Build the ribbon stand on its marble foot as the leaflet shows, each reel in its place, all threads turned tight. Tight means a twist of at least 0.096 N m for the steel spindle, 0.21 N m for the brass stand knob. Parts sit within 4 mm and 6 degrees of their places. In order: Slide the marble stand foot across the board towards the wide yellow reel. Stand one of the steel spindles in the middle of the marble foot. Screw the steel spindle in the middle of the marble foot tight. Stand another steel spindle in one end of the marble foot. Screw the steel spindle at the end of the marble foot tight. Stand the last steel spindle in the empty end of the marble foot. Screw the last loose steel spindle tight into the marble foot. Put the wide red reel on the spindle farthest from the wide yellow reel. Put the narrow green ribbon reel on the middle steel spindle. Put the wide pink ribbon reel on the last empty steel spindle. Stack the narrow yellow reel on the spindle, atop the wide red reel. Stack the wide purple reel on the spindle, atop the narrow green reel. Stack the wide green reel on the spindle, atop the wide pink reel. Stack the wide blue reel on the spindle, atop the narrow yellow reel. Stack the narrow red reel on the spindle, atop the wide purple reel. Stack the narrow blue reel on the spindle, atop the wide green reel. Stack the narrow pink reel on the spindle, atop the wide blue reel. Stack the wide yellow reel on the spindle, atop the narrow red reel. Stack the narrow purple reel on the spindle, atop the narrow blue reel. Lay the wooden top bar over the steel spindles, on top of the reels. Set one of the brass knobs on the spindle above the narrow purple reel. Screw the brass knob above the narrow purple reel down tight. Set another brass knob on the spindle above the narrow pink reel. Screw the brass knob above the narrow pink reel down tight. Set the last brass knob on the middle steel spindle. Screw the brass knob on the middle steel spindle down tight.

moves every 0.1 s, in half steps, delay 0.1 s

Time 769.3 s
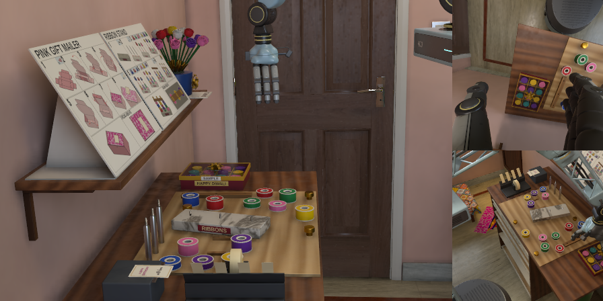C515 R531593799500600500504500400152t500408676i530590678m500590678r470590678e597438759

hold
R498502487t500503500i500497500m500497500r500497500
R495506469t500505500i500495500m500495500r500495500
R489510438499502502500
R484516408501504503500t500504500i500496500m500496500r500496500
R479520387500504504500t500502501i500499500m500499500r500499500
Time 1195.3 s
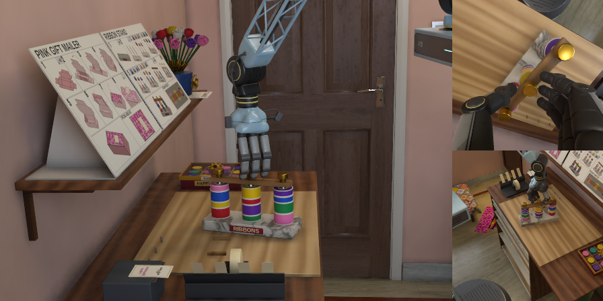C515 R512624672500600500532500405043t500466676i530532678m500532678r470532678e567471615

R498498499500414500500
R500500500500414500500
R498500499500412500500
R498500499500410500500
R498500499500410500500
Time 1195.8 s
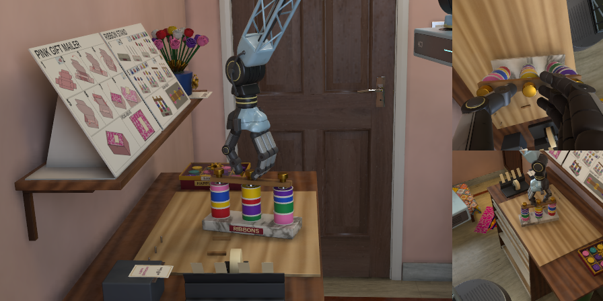C515 R511624672500600500591500458043t500466676i530532678m500532678r470532678e565465621

R501500498500410500500
R501498498500410500500
R501498498500408500500
R501500498500408500500
R501500498500406500500
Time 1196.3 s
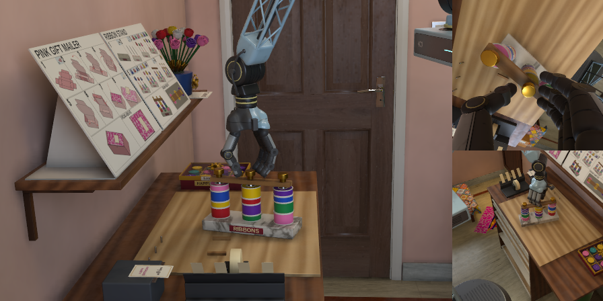C515 R511624671500600500592499540043t500466676i530532678m500532678r470532678e563460630

R503500499500402500500
R503498499500400500500
R503498499498398499500
R503500499498412499500
R502500501500432500500
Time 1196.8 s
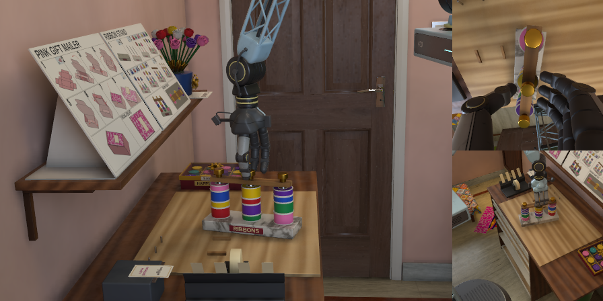C515 R512624671501600500525500597043t500466676i530532678m500532678r470532678e560454642

R503500499500458500500
hold
hold
Rt500501500i500499500m500499500r500499500
Rt500504500i500496500m500495500r500496500
Rt500508500i500492500m500492500r500492500
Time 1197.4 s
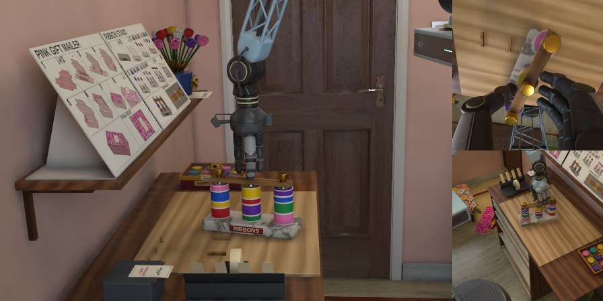C515 R512624671500600500500500600043t500466676i530532678m500532678r470532678e559452647

Rt500510500i500490500m500490500r500490500
Rt500503499i500498499m500498499r500498499
Rt500501500i500499500m500499500r500499500
Ri500498500r500498500
Ri500496500r500496500
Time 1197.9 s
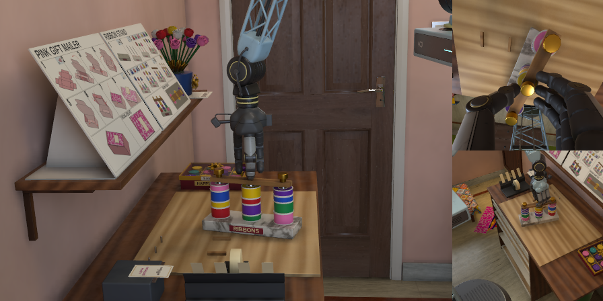C515 R512624671500600500500500600028t500473676i530524678m500525678r470524678e559452647

Ri500499500r500499500
Rt500509497i500497499m500494498r500497499
Rt500517494i500493498m500490497r500493498
Rt500521492i500491497m500488496r500491497
Rt500517494
R501498503500516500500m500487496
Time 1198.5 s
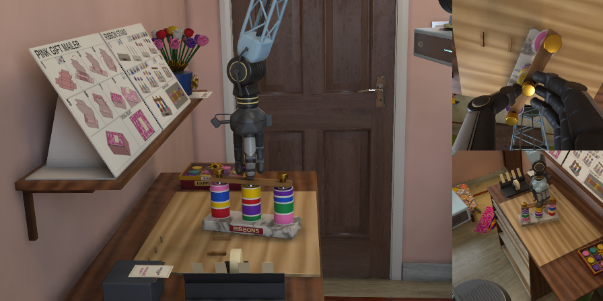C515 R512624670500600500500500600023t500478675i530516676m500524678r470516676e559452647

R498498503500538500500t500513495i500499500r500499500
R498500503500564500500t500511496i500501501m500487497r500501501
R499500502500588500500t500510497i500502501m500488497r500502501
R499500502500600500500t500509497
R499500502500600500500t500508497m500489497
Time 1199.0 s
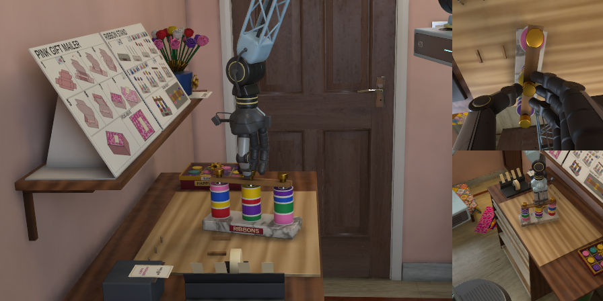C515 R512624670501600500542500591023t500478675i530514676m500525678r470514676e561455640

R498500503500598500500t500507498i500502501m500490498r500502501
R498500503500596500500
R498500503502594501500t500506498i500502501r500502501
R500502504502592501500t500507498
R500502504500590500500t500506498m500491498
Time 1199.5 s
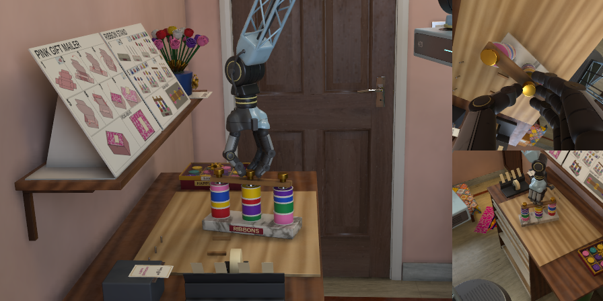C515 R511624671501600500597499523024t500478675i530516677m500525679r470516677e563461627

R500502504500588500500e508530461
R501502503500586500500t500505498
R501500503502586501500t500504499m500491498
R502500504502586501500
R502502504500586500500
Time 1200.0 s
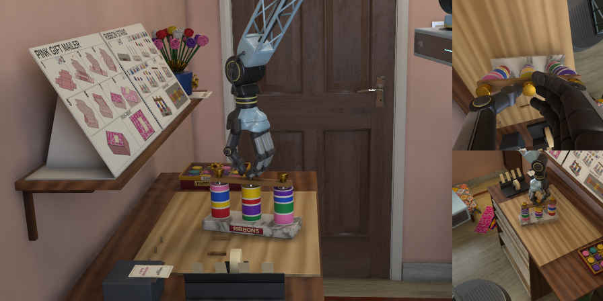C515 R511624671501600500584499445024t500478675i530516677m500525679r470517677e566468618

R502502504500586500500i500501500r500501500
R501502503500586500500m500492498
R503502502500586500500t500504499
R503502502500586500500
R502502501500586500500m500491497
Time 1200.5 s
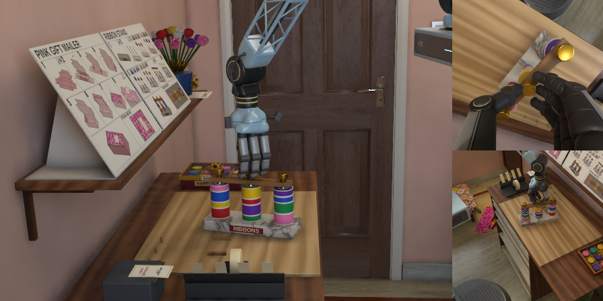C515 R512624671500600500519500402024t500478676i530517677m500525679r470517677e568473612

R502500501500586500500m500492498
R502500501500586500500
R502502501501584498500
R503502499501582498500
R503502499500582500500
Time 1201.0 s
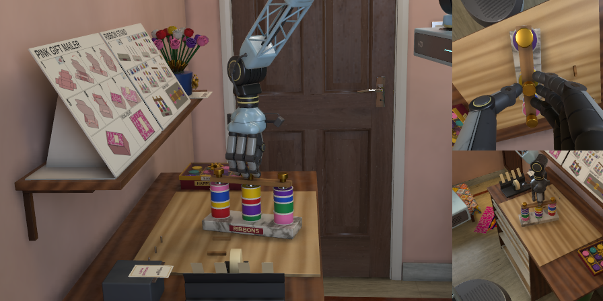C515 R512624671500600500444500417024t500478676i530517677m500525679r470517677e569476608

R503502499500584500500e508518482
R501500498500584500500
R501502498500582500500
R501502498500582500500m500490497
R501500498500582500500
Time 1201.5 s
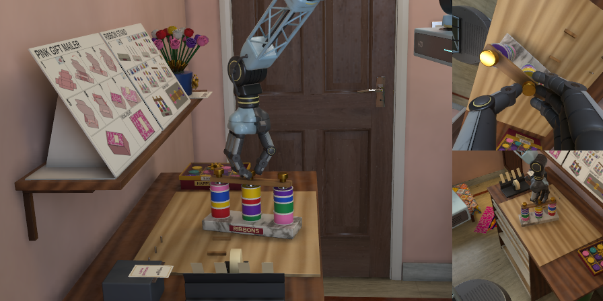C515 R512624671500600500402500479024t500478676i530517677m500525679r470517677e571480605

R501502498500582500500m500491498
R500502500500580500500e509528480
R500500500500570500500
R498500499500556500500e504522489
R500502500498532499500
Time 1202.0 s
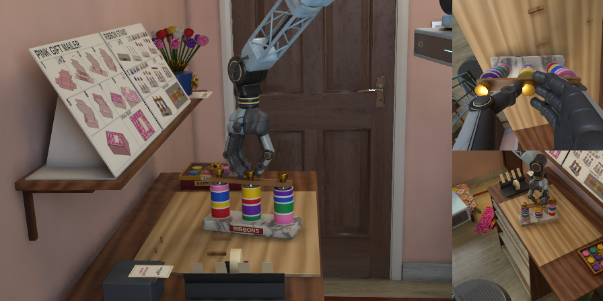C515 R512624671500600500413500549024t500478676i530517677m500525679r470517677e573484601

hold
Rt500504499m500492498
hold
R500500500t500502499m500495498
Rt500501500m500498500
Rt500499500m500501500
R500498500500496500500i500501500r500501500
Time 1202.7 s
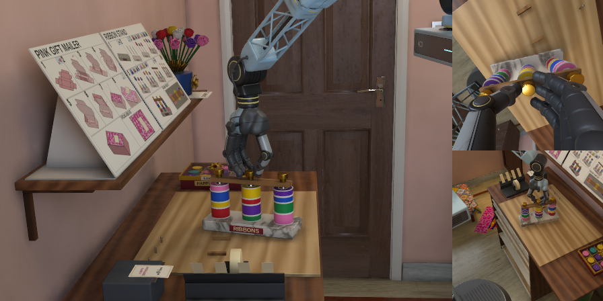C515 R512624671500600500421500561025t500477676i530517677m500525679r470517677e573486600

R500500500500492500500t500499500i500502500m500501500r500502500
R502500501500478500500t500499500m500501500r500502500
R502500501500462500500t500496500i500504500m500503500r500504500e494490510
R501500503500442500500t500493499i500508500m500506499r500508500e484452537
R501498503500426500500t500492500i500510501m500506499r500510501e480442546
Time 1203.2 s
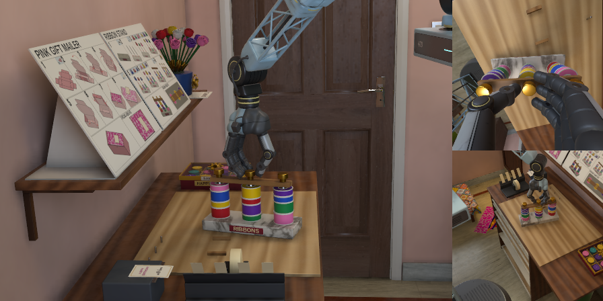C515 R513624671500600500410500543031t500474676i530521677m500528679r470521677e573484601

R500498504500418500500t500494500i500509501m500503499r500508501
R501500503500418500500m500500499r500505501
R498500499502418501500m500499500
R499500502500416500500m500499500
R500500504500414500500r500501500
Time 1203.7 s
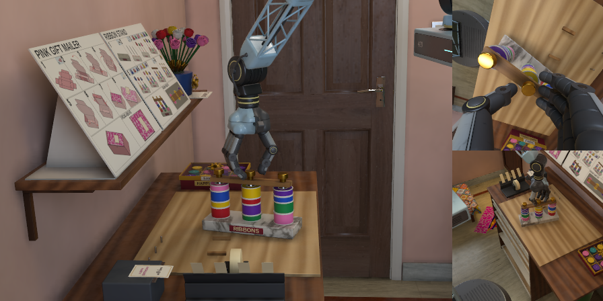C515 R512624671500600500405500470041t500467676i530530678m500532678r470530678e569475609

R500500504500414500500
R499500502500414500500
R497500501500414500500
R496500502500416500500
R495500501500416500500
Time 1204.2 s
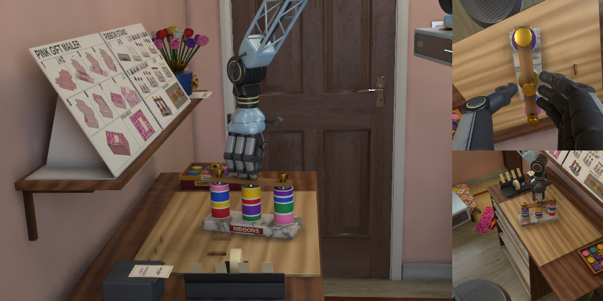C515 R512624672500600500455500411041t500467676i530531678m500531678r470531678e567471614

R496500500500414500500
R497500498500412500500
R497500498500410500500e490480529
R496498495500410500500
R496498495500412500500
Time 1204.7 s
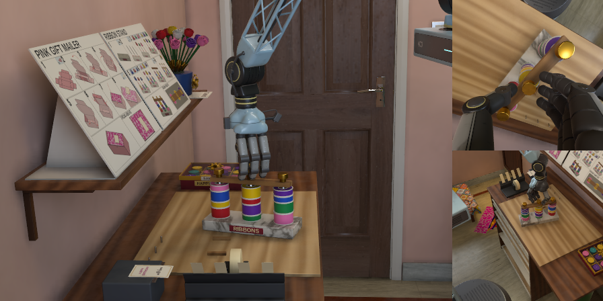C515 R511624671501600500534500406041t500467676i530531678m500531678r470531678e565466620

R500500493500410500500
R500500493500408500500e493472537
R501498494500408500500
R503498495500408500500
R505500491500406500500
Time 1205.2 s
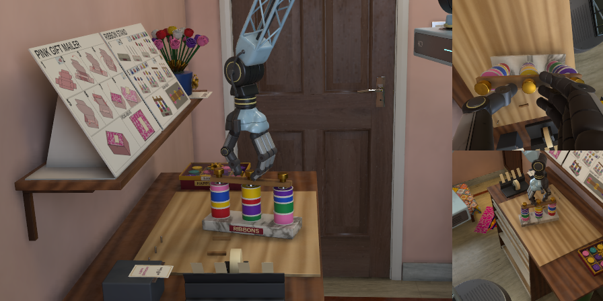C515 R511624670501600500593500462041t500467676i530531678m500531678r470531678e563460629

R508500493500404500500
R509500496500404500500
R512498500500402500500
R513500501498400499500e491474564
R511498501498398499500e490474570
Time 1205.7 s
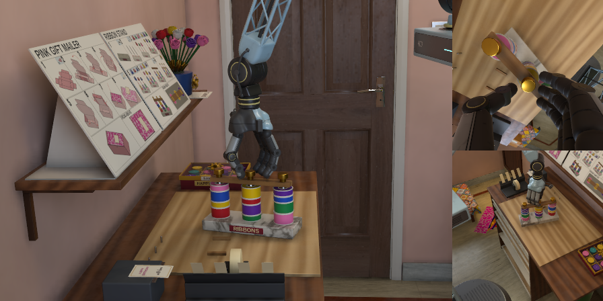C515 R513624668500600501587499549041t500467676i530531678m500531678r470531678e561454640

R509500508500396500500
R508498507500408500500e495486545
R506500506498430499500e498496520
R502500504498460499500e500500504
R502500501500484500500
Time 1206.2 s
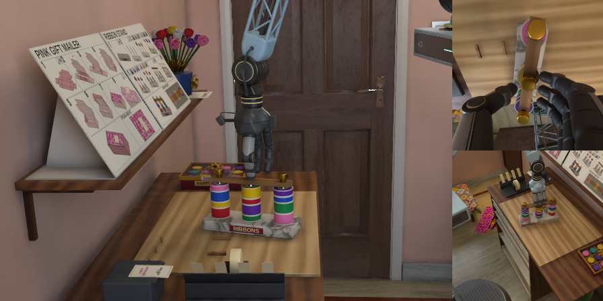C515 R515624670500600500526500597041t500467676i530531678m500531678r470531678e559449653

hold
hold
Rt500501500
Rt500505500i500496500m500496500r500496500
Rm500495500r500495500
Rt500505500i500496500m500495500r500495500
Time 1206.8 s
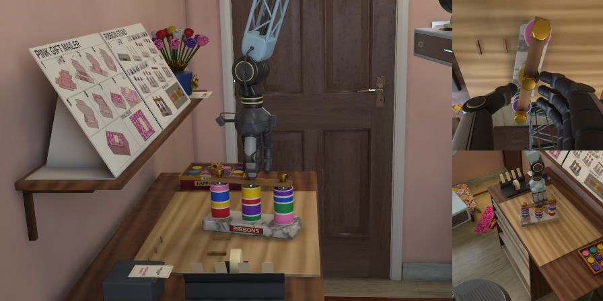C515 R515624670500600500523500597039t500468676i530530678m500531678r470530678e559449653

Rt500505500i500496500m500495500r500495500
Rt500505500i500496500m500495500r500495500
Rt500505500i500496500m500495500r500495500
Rt500505500i500496500m500495500r500495500
Rt500505500i500496500m500495500r500495500
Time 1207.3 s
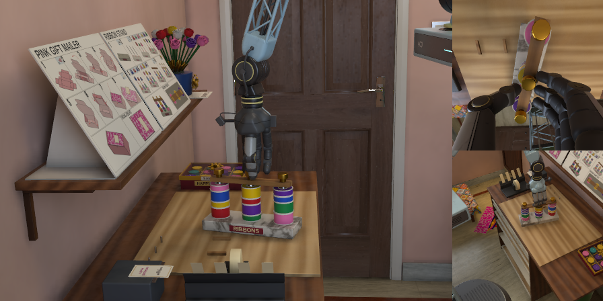C515 R515624670500600500523500597024t500476676i530524678m500523678r470522678e559449653

Rt500505500i500496500m500499500r500495500
Rt500502500i500496500r500495500
Rt500500499i500496500r500495500
Ri500496500r500495500
Ri500501500r500495500
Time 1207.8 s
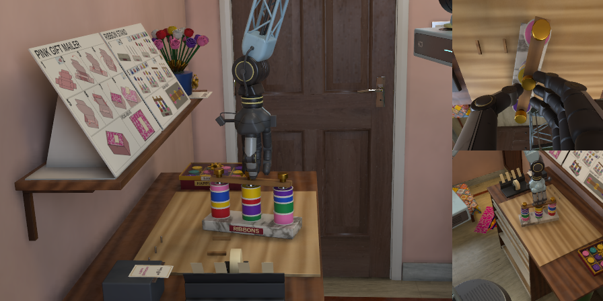C515 R515624670500600500523500597019t500479676i530518678m500521678r470515678e559449653

Ri500501500r500495500
Rr500495500
Rt500504499i500496499m500497499r500498499
Rt500510497i500493498m500493498r500497498
Rt500515494i500491497m500491497r500495497
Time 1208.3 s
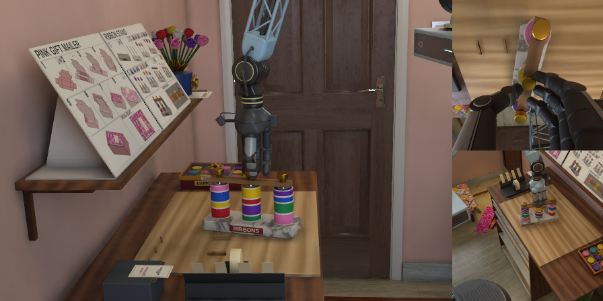C515 R515624670500600500523500597019t500479675i530518678m500521678r470508678e559449653

R498500499500516500500
R498500496500538500500t500514494i500491497m500490497r500496498
R496500495500566500500r500497499
R492502493500590500500t500516494i500490497m500489497r500497499
R491502495500600500500t500518492i500489496m500488496r500497499
